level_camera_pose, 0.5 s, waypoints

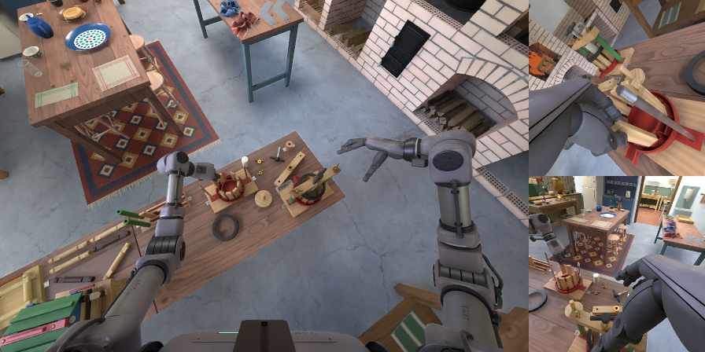R 292 523 245, -42 87 -25, -51 0 86, 96, tips 15 -12 123, 26 105 124, 5 106 125, -16 106 122, -40 102 103. L -255 811 300, 3 98 18, -100 2 7, 6, tips 15 -37 124, 21 -58 125, 5 -57 125, -12 -43 56, -28 -40 51. Base. Head 0 69. Camera 981, 0 93 36, 100 0 0
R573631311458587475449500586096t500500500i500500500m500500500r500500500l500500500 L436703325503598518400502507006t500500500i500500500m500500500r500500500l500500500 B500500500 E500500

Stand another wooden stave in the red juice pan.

L437706325504598517401502511000t502481493i499510497m500509496l500500501
